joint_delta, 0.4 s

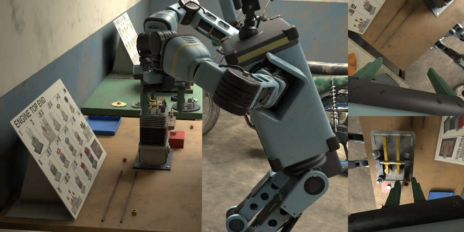R joints 149 14 -119 98 122 -69 145, 473 -42 247, 0 0 -100, 97 25 0, 25. L joints 143 70 -94 122 -71 103 -5, 389 332 316, 0 0 -100, -86 -51 0, 110. Torso joints 411. Base. Camera 292 1693 760, 4 -95 -32, -100 -6 3

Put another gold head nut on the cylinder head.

R522612541599472449389503 L501498501499501501501500
